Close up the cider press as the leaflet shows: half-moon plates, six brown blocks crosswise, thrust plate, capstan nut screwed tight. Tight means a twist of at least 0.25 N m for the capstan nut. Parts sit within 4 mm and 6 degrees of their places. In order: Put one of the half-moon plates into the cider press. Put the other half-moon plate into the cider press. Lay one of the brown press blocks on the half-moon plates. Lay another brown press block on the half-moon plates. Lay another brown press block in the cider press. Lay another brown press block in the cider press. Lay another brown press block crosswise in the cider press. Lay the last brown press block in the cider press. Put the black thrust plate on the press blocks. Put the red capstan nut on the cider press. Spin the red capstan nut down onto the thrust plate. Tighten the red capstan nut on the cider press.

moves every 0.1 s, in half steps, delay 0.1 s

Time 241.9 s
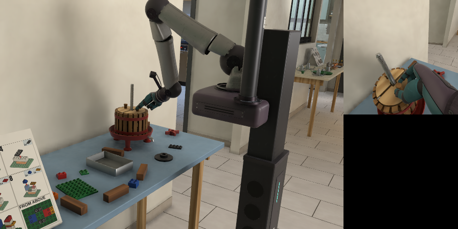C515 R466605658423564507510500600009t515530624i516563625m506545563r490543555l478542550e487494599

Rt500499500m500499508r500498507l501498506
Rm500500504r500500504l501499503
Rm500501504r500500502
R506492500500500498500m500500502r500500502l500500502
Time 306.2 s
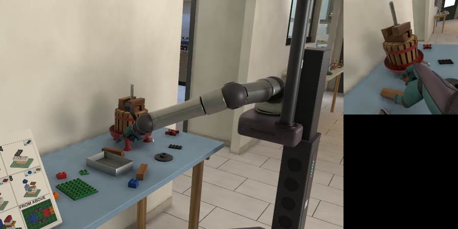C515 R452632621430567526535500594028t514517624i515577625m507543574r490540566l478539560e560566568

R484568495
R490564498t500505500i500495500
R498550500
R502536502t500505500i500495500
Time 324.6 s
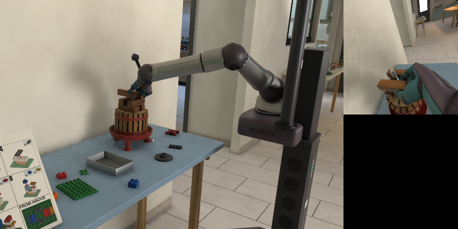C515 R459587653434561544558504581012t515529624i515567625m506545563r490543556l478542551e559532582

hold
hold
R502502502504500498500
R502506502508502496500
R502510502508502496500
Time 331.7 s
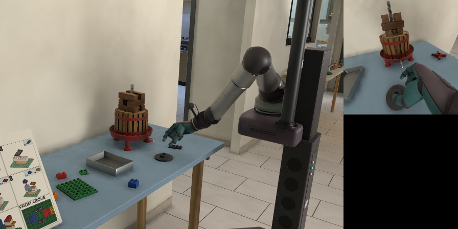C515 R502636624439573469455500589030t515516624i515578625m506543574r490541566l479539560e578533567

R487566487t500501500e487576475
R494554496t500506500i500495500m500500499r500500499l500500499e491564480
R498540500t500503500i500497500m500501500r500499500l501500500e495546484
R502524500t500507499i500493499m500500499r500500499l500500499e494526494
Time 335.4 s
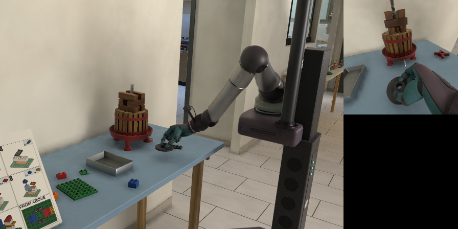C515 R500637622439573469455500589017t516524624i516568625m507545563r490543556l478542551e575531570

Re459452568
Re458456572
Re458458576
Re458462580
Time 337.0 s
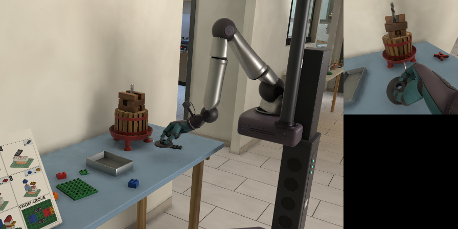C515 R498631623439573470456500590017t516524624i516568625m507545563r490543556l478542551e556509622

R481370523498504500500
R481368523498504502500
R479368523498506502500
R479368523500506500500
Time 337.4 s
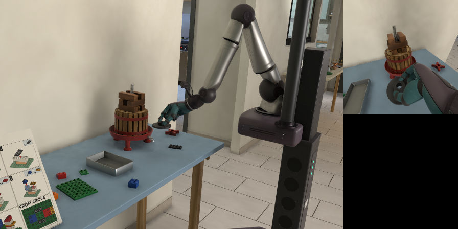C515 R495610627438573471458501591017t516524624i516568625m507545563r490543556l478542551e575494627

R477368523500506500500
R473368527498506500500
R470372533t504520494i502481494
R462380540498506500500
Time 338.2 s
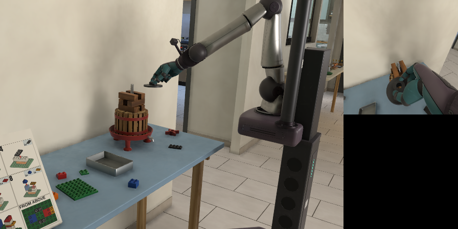C515 R482568639436572474465502593017t518524624i515568625m507545563r490543556l478542551e601485634

R409490594500504500500
R411498592500504500500
R418504586500504502500
R435516569498504502500
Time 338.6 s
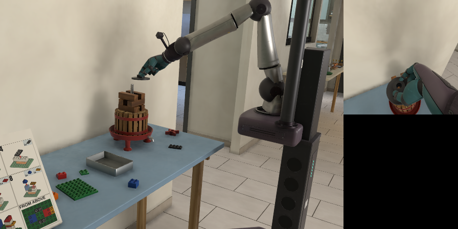C515 R466565654436573476467502594017t518524624i515568625m507545563r490543556l478542551e589488636

R460530546e444524503
R483534523e462518492
R498522506t500520495
hold
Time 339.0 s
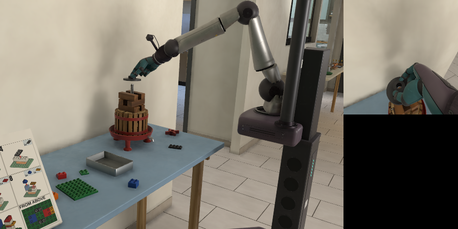C515 R457570664435572476469503595017t517524624i515568625m507545563r490543556l478542551e579492638

hold
hold
hold
hold
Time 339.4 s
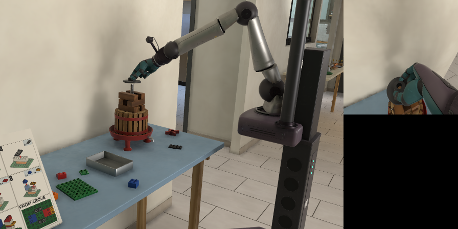C515 R457571664435572476469503595017t516524624i515568625m507545563r490543556l478542551e578492637

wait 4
R506498502502500500500
R508500500504502500500
R508502500504504502500
R506502498
R504504500
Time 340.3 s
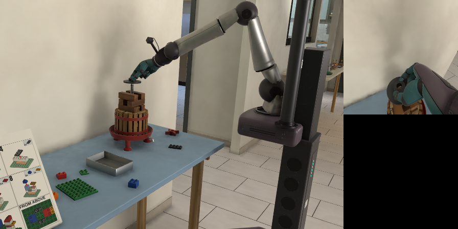C515 R458572664434572478470501595017t516524624i515568625m507545563r490543556l478542551e578492636

R504506500
R504508502
R504510500
R504508500
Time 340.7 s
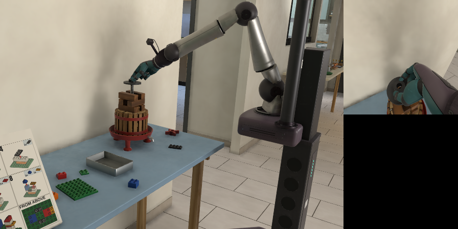C515 R458573664434572479470501596017t516524624i515568625m507545563r490543556l478542551e577493635

R504504500
hold
hold
R504510500
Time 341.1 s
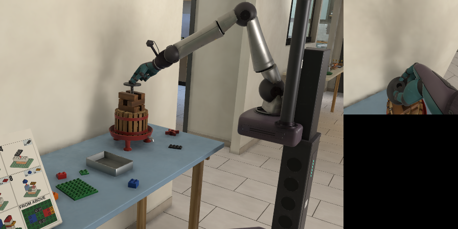C515 R458575664434572479470501596017t516524624i515568625m507545563r490543556l478542551e576493634

R504524500
R502534500
R502534500
R504530502
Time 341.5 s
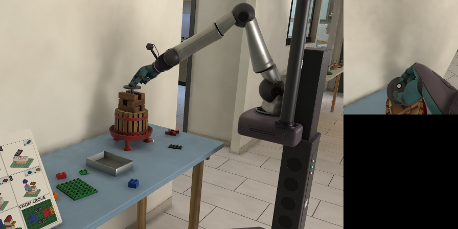C515 R458579663434572479470501596017t516524624i515568625m507545563r490543556l478542551e574494632

R504524500
R504518502
R504512500
hold
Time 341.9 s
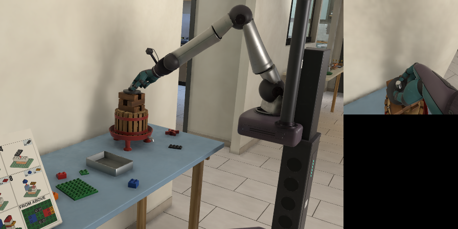C515 R457584664434572479470501596017t516524624i515568625m507545563r490543556l478542551e571497629

hold
hold
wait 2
R504500500t502515496i503485496
R504500500500500502500t501505499i501495499
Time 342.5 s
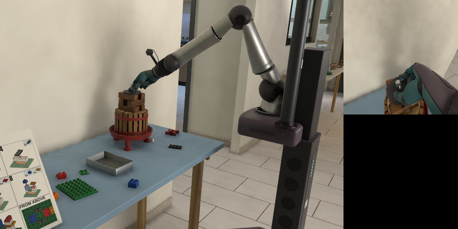C515 R458584663434572479470501596017t515524624i515568625m507545563r490543556l478542551e570497628

R504500500498500504500t500499500i500501500
R504500498t500497500i499503500e495506472
Rt500495500i500505500e495506476
Rt500494500i500508500m500499505r500498504l500499504e497504484
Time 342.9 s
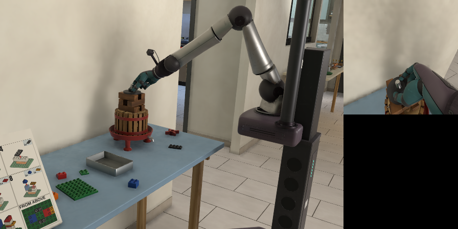C515 R458584663433571478470501596021t515521624i515570625m507545563r490543556l478542551e570498625

Rt500496500i500508500m500498507r500499503l500499503e498502496
Rt500499500m500498508r500498507l501498506
Ri500504500m500500506r500500504l500500503
Rm500501504r500500504l500501503
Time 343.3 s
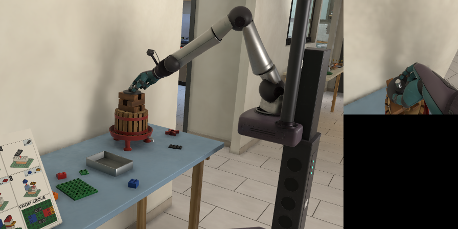C515 R458584663433571478470501596028t515517624i515578625m507542570r490541561l478540556e570498623

R504498500i500501500r500500502l500500502
R504496500t500502500i500499500m499500502r500499503l501499503
R508486504t500508499i500492499m499500500r500499501l501499501
R516472509502500496500t501511499i501489499m500500498r500500499l501500499
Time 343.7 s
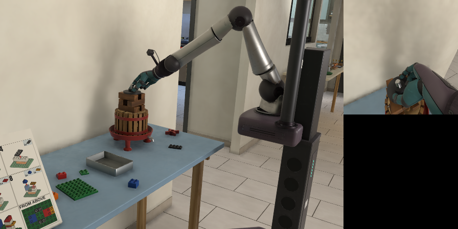C515 R458584663433571478470501596028t515518624i515578625m506543574r490541565l478540559e570498623

R539460518t500506499i500494499m500500498r500500499l500500499
R561458527t500496500i500503500m500500501r500500501l500500501
R565478529500502500500t499489501i499509501
R555502529t499490501r500500502
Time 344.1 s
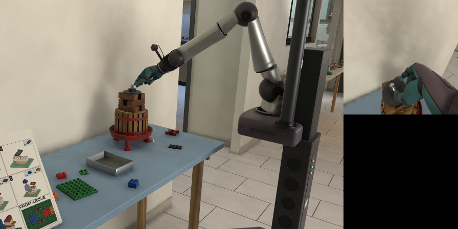C515 R464578667434572479471501596020t515523624i516573625m506543573r490540565l478540559e576493630

R545522528500502500500
R543530530500504500500t500497500e502500498
R548538536500506500500
R562554549500508502500
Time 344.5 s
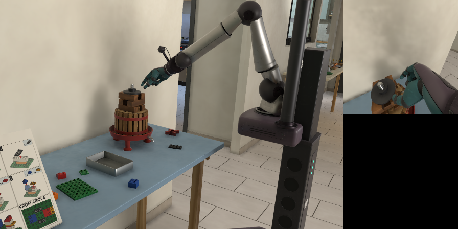C515 R472582671433572480473501596031t515515624i515579625m506543574r490540566l478540559e580492628

R571568557500512502500
R577576560500516504500
R579580560500522504500
R581584560498526504500
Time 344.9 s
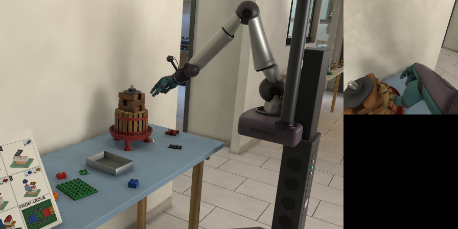C515 R483594681431571486480500598032t515514624i515579625m506543574r490540566l478540559e580492640

R583584562500532504500
R583584562500538504500
R581582560502542504500
R577582560502544504500
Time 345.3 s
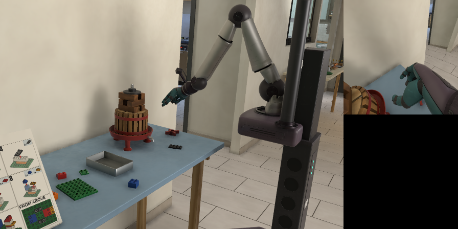C515 R497608692428570499500501600032t515514624i515579625m506543574r490540566l478540559e574495647

R575582558502544504500
R571584555502542504500
R562584547502536504500
R543582530
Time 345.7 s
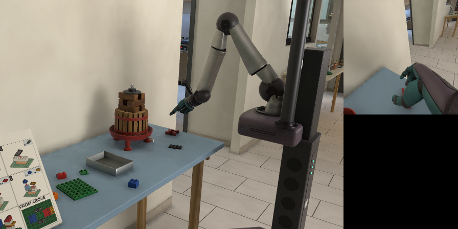C515 R509622703429568518524500597032t515514624i515579625m506543574r490540566l478540559e562504652

R523568515
R510542504
R506518502500502500500
hold
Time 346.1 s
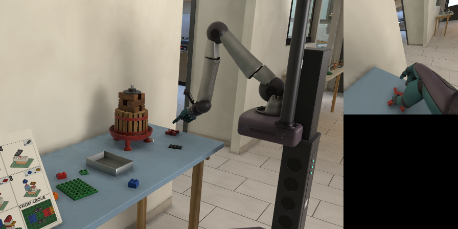C515 R513633706429567523531500595032t515514624i515579625m506543574r490540566l478540559e553514657

hold
R502498500
R500500500
R492520496500502500500
R481546489500504500500
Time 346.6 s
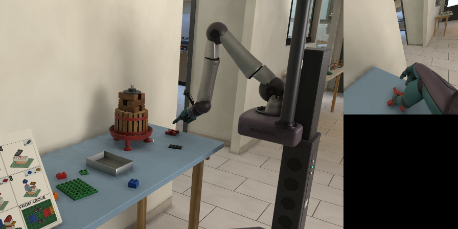C515 R513634706430567524532500595032t515514624i515579625m506543574r490540566l478540559e552515657

R479562489500506502500
R482564491t500504500i500496500
R492554496i500497500
R498542498t500503500
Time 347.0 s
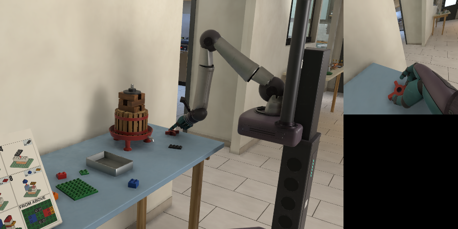C515 R510644704430567526534500594029t515516624i515577626m506543574r490540566l478540559e545524657

R502526498t500504500i500496500
R502512500t500502500i500497500
Rt500504499i500495499
Rt500501500i500499500
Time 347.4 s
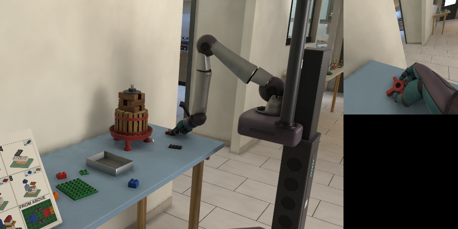C515 R509648704430567526534500594024t515519624i515574626m506543574r490541566l478540559e542529658

Ri500501500
hold
Rt500504500i500495500
Rt500505500i500495500
Rt500505500i500495500
Rt500499500i500495500
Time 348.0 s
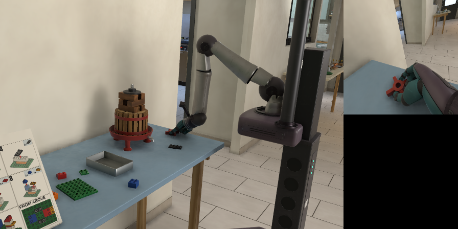C515 R509648704430567526534500594019t515523625i515570625m506543574r490541566l478540559e542529658

Rt500501500i500499500
Rt500507499i500494499m500500499r500500499
Rt501514497i501489497m500500497r500500497l500500497
Rt501516496i501486496l501500497
Ri502487496m500500497r500500497
Rt501515496i502485496m500500497r500500497l501501498
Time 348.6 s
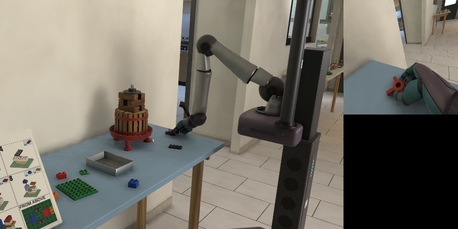C515 R509648704430567526534500594016t515524624i515568625m506543571r490540564l479540557e542529658

R502496500m500500497l500500498
R502490500m500500497r500500497l500500498
R502480500m500500497r500500497l500500498
R502464500500500500500
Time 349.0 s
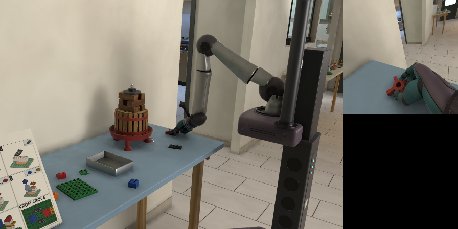C515 R509648704430567526534500594016t514525624i515568625m506543568r490540561l479540555e542529658

R502450500t502515497m500500497r500501497l500501498
R502436500
R504440500
R504458500m500501499r499501499l500501499
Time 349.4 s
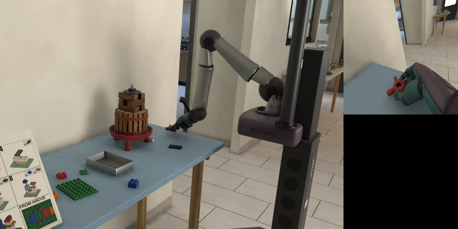C515 R509641704430567526534500594016t514525624i515568625m506543564r490541557l478541552e546522657

hold
hold
R502496502t503515496m500501499r500501499
hold
